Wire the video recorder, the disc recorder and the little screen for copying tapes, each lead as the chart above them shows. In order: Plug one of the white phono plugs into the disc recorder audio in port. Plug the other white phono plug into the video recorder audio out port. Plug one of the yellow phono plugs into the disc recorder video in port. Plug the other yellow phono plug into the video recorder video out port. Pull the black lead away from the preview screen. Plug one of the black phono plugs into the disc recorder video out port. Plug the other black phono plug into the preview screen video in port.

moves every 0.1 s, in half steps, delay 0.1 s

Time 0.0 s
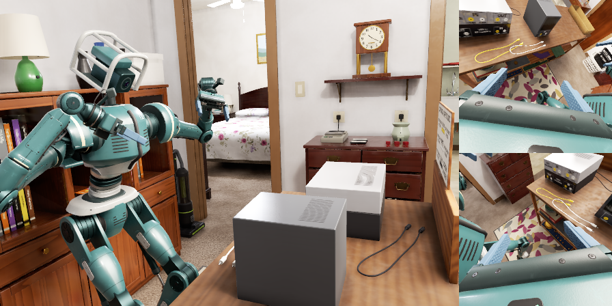C511 R427541521565559548559500419110e348562464 L482535613514561422411473463110e461563698

hold
B502501495
B507502483
B513503467
B519504452
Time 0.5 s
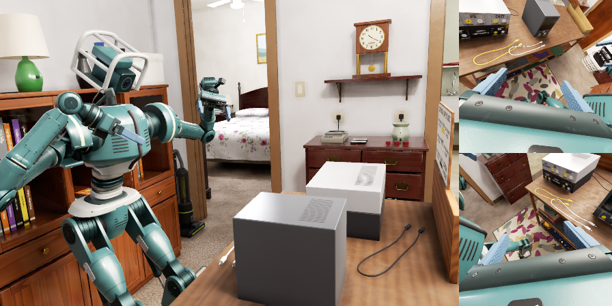C511 R426541519567559545556500417110e347562464 L484535609512561421410474466110e464563696

B524505440
B527506433
B528507430
B527506432
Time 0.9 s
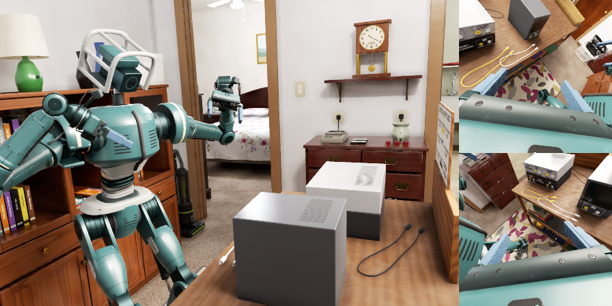C511 R422541508574559533540500408110e335562468 L495535586497561421405473483110e489563677

B525505438
B521505449
B515504462
B508502479
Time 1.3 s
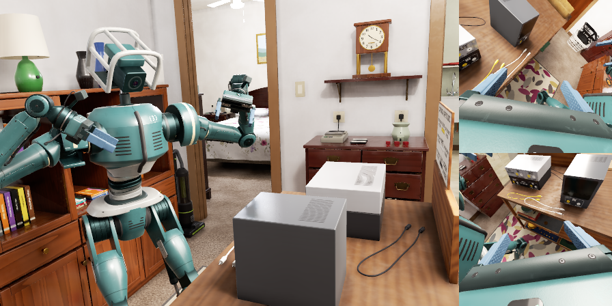C511 R417542498578559520524500403110e323562475 L502535562483561422404473500110e513563651

hold
hold
hold
hold
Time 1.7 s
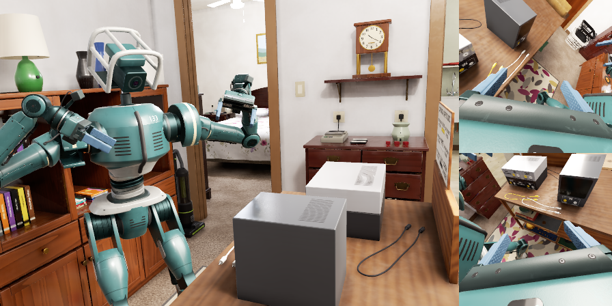C511 R416541497579559518522500402110e320562476 L503535560482561423404473502110e517563646

hold
hold
R523512477501510502470
R547526452501522502460
R567536441502530501460
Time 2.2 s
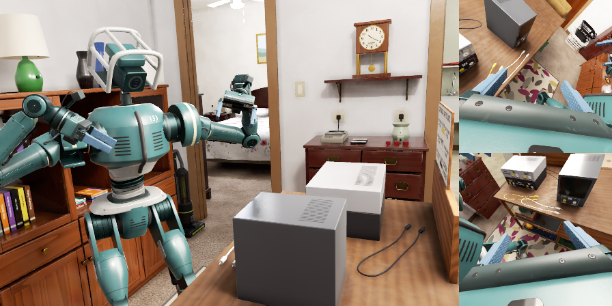C511 R417542495579560516519501402105e321562476 L503535560482561423404474502110e517563646

R580540442503536503460
R587538446503538503460
R593536453501538504460e600520470
R597536460503538503464
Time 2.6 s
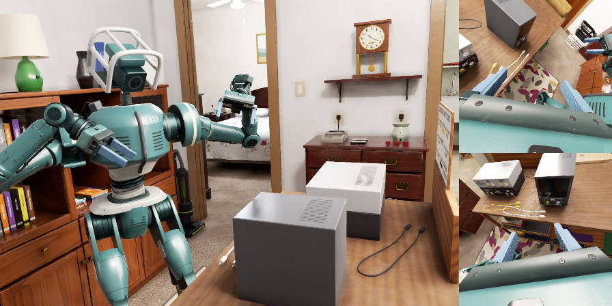C511 R433550483579561498495503400069e333564470 L503535559482561423404474502110e517563646

R599536468503538503500
R595536475501538504500
R589538483501538504500
R578542490501538504500
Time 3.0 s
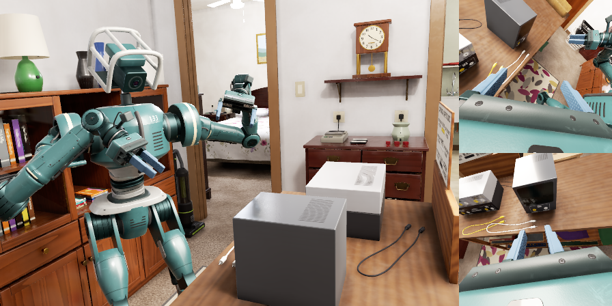C511 R454558475574564478468504405033e356567466 L503535559482561423404474502110e517563646

R569546496502540501500
R558550501502538501500
R553552507501538504500e575504517
R548554510501538504500e568486513
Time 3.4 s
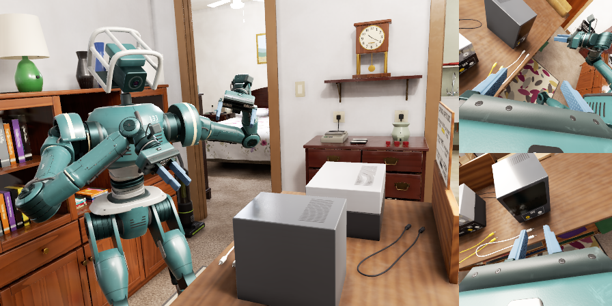C511 R469568474564566460443504418033e376570468 L503535559482561423404474502110e517563646

R545554513503538503500e565474512
R539558515503536503500e564472514
R535558516503536503500e565474520
R532558518503536503500e564476524
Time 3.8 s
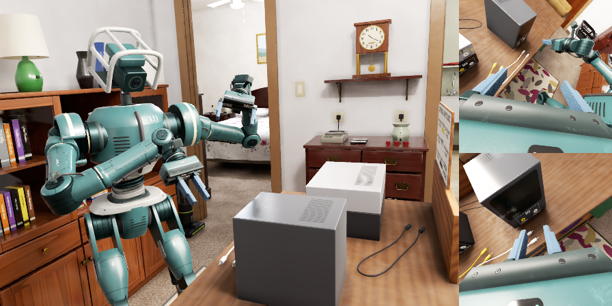C511 R478580476548568445423504437033e390566471 L503535560482561423404474502110e517563646

R528560521503536503500e568476532
R527562524503536503500e568480538
R525560524503536503500e568484544
R523558523503534503500e562484546
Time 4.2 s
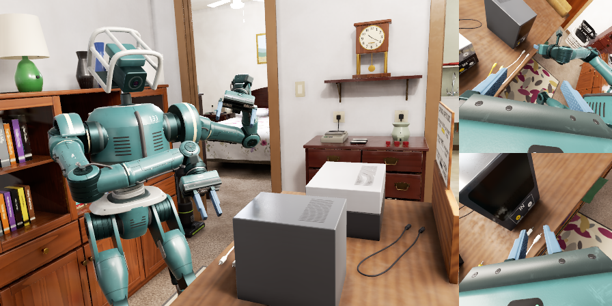C511 R485592480530570435408502460033e404561478 L503535559482561423404473502110e517563646

R520554522503532503500e555484545
R516546521502528501500e549488545
R511536518502522501500e537492538
R507520511e520494522
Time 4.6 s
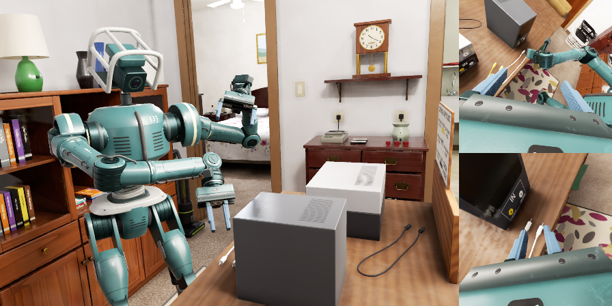C511 R489604485512571431401501483033e417558487 L503535559482561423404473502110e517563646

hold
R500502500500500500500
R500500500
hold
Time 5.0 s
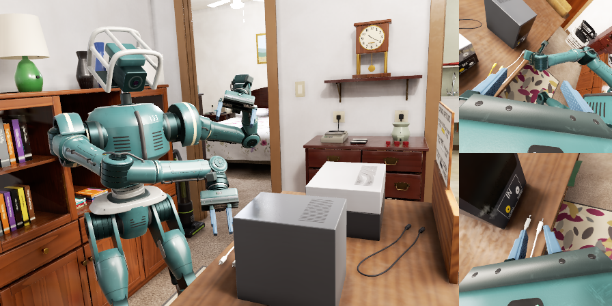C511 R490607486508572431401500488033e419557490 L503535559482561423404473502110e517563646

hold
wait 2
Le508510483
Le513518470
Le512520468
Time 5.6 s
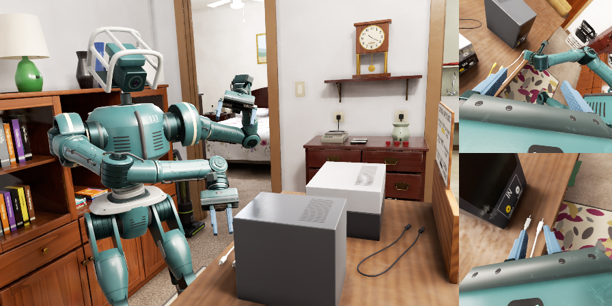C511 R490607486508572431401500488033e419557490 L503535560482561423404473502110e518565642

Le512518466
Le513520462
Le512518460
L499498498e512518460
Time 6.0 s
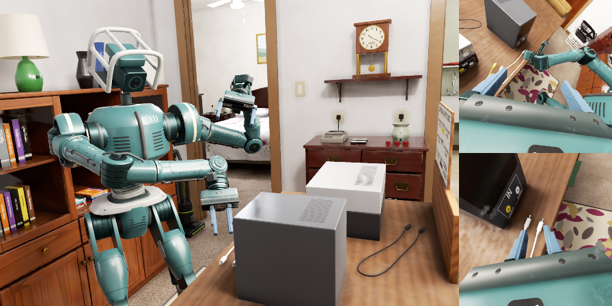C511 R490607486508572431401500488033e419557490 L503535560482561423404473502110e521569635

Le510512466
hold
hold
hold
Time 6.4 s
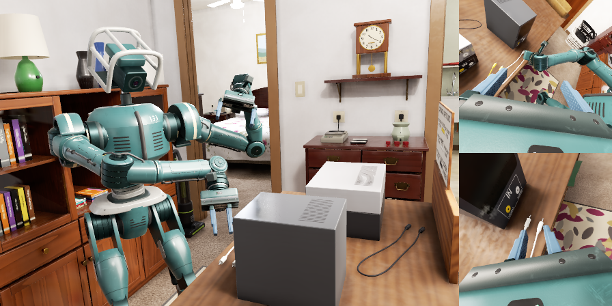C511 R490607486508572431401500488033e419557490 L503535559482561423404473502110e522571630

R498510494500510500500e508494508
R498520486500520500500e517492518 L501500502
R499526482500528500500e520502528
R499528482502532499500
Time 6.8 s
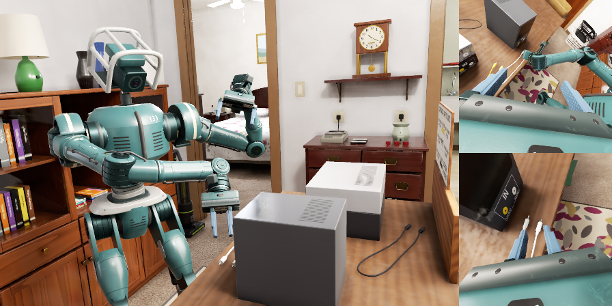C511 R490609485503572430400500495033e421556492 L503535560482561423404473502110e522571630

R497530482502532499500
R497528482500530500500
R496532485500522500500
R496536486500514500500
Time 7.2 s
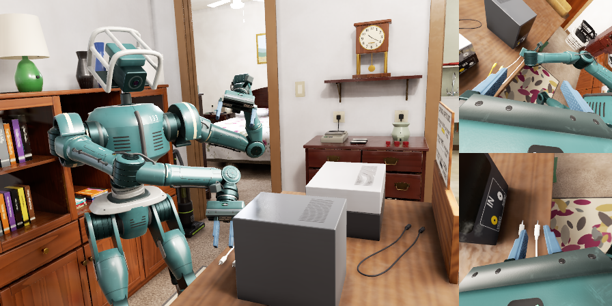C511 R490615481487572432402500519033e425560500 L503535560482561423404473502110e522571630

R497534488500508500500
R500528492
R501518496
hold
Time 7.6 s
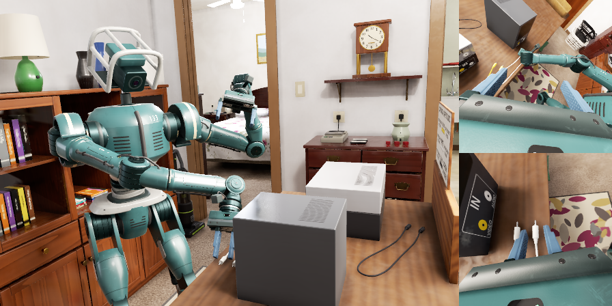C511 R489622478482572433403500526033e427563505 L503535560482561423404473502110e522571630

hold
hold
R499504498500500500467
hold
hold
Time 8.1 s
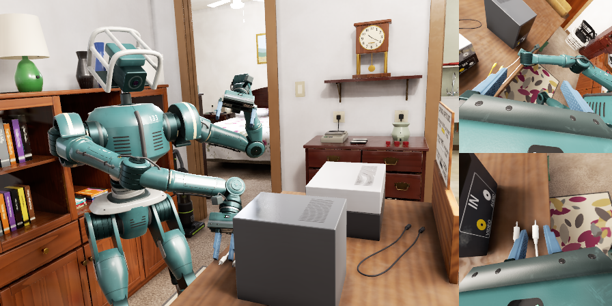C511 R489622478482572433403500526029e427563505 L503535560482561423404473502110e522571630

hold
hold
hold
R501488502 L504508482501500498477
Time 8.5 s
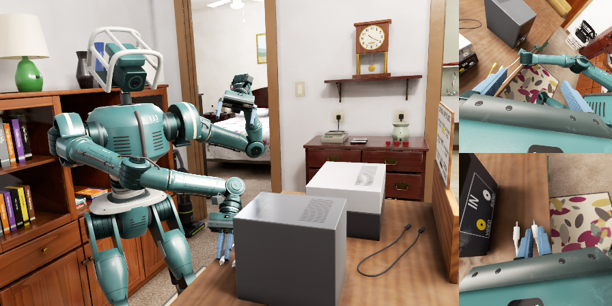C511 R489622478482572433403500526011e427563505 L503535560482561423404473502110e522571630

R502458506502498499500 L507522455503502495500
R499438502500488500500 L511534431502504493460
R491442490500476500500 L512544418502504491460
R484460479500470500500 L512554412503504489460
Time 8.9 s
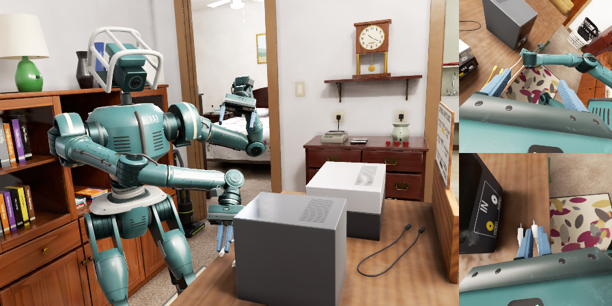C511 R489615479485572432402500522011e426559500 L504539551483562424403476503090e522569631

R482476472500466500500 L510562413503506489460
R482484472500464500500 L505568418501506489461
R482486472500466500500 L501576425501504489500
R480488472500466500500 L496582431503504489500
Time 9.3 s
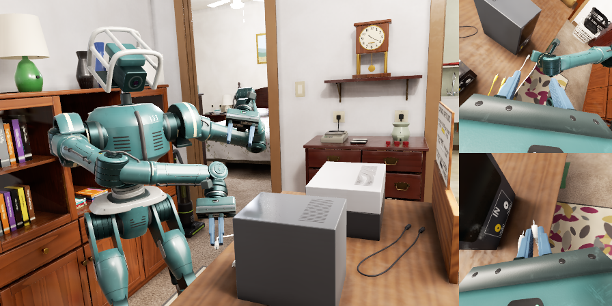C511 R485609474502572431400500497011e415555485 L506552533484566426402483506054e524566628

R480488472500464500500 L495584433501504489500
R480488472500464500500 L493584434502504491500
R480488472500466500500 L492582432502502491500
R481486474500466500500 L491580428502502493500
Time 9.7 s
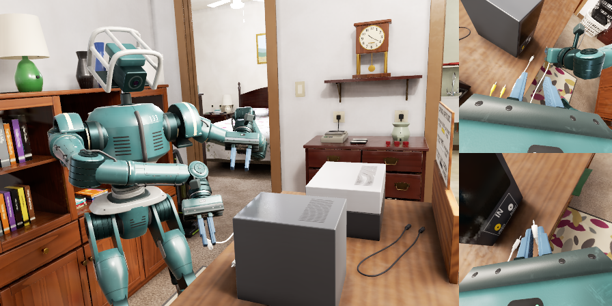C511 R481606468520572434404500471011e403551474 L505570518487568428401490509033e524574619

R481488474500464500500 L491580426502502493500
R481486474500464500500 L491578426502502493500
R481488474500464500500 L490576424500502494500
R481488476500466500500 L492576423500502494500
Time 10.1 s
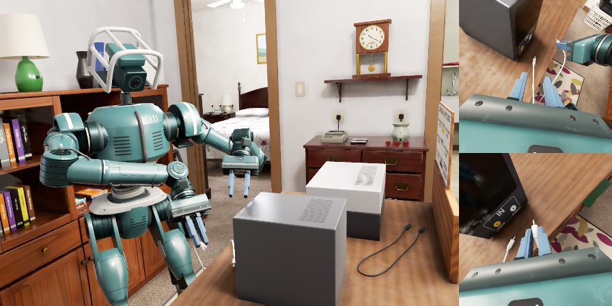C511 R477603463537572441415500447011e389547467 L503587503489571430401495510033e520583607

R479488477500466500500 L493574425500502494500
R479486475500464500500 L493564436500502494500
R479488475500464500500e432480487 L494550448501502496500
R479486477500466500500e442476491 L497532466
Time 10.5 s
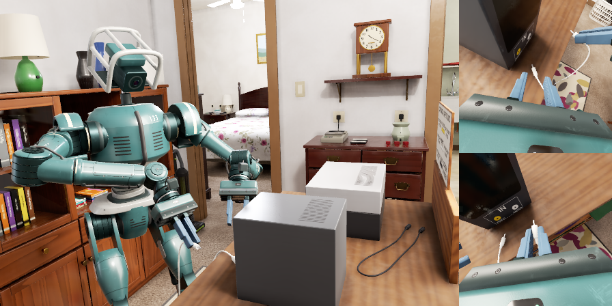C511 R472601457550572453432500427011e374544462 L502602487491572431401499512033e515589595

R480488480500468500500 L498514484
R483490482500472500500
R486488485499476498500 L500498500
R491492488500484500500
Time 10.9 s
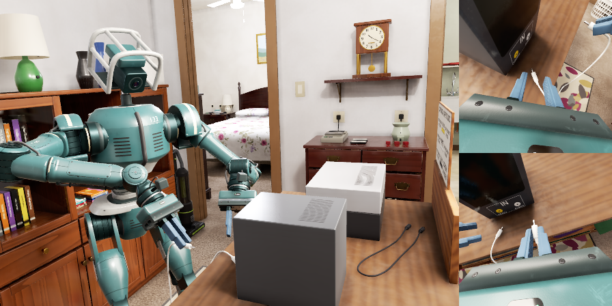C511 R468598453560572466451500413011e363540461 L501606483491572431401500513033e513591592

hold
R499500498
hold
hold
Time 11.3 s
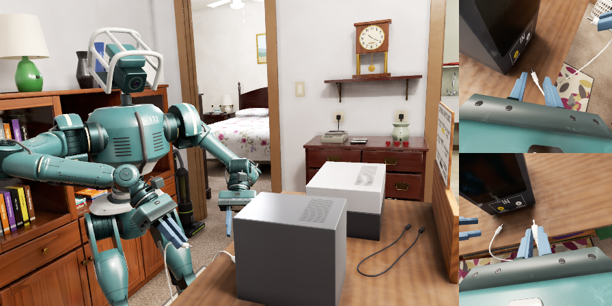C511 R467597452563572470457500410011e360539461 L501606483491572431401500512033e513591592

hold
hold
hold
hold
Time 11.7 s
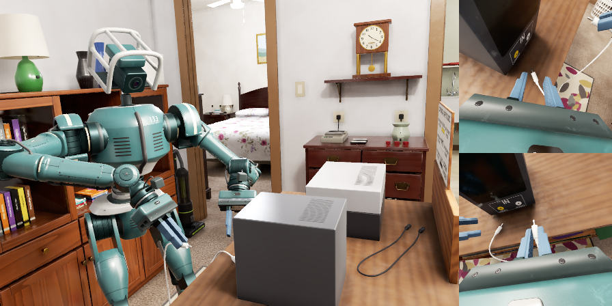C511 R467597452563572470457500410011e360539461 L501606483491572431401500512033e513591592

hold
hold
hold
hold
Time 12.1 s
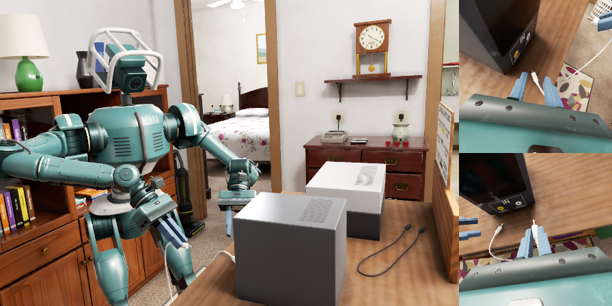C511 R467597452562572470457500410011e360539461 L501606483491572431401500512033e513591592

hold
hold
hold
L499508496500490500500
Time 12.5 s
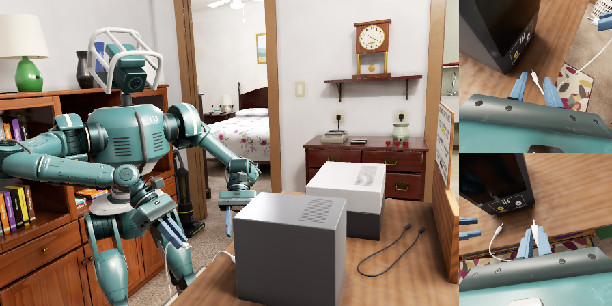C511 R467597452563572470457500410011e360539461 L501606483491572431401500512033e513591592

L496518491500478500500
L493526487500472500500
L493528487500468500500
L495526489500466500500
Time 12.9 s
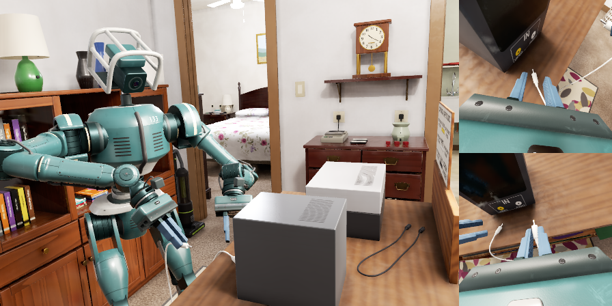C511 R467597452562572470457500410011e360539461 L500611481502572431400500496033e510595590

L495526489500468500500
L495532489500474500500
L497536488500482500500
L499536490499490498500
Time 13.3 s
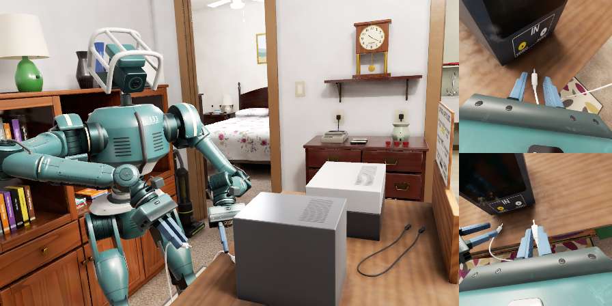C511 R467597452562572470457500410011e360539461 L499617479517572433403500475033e503600586

L502530491
L501518496
hold
hold
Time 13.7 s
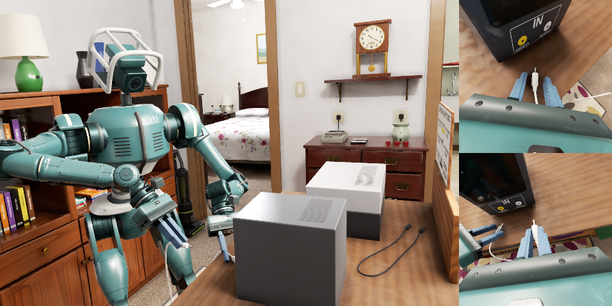C511 R467597452563572470457500410011e360539461 L500622477520572433404501472033e500602586

L500504500501500502467
hold
L498504501
hold
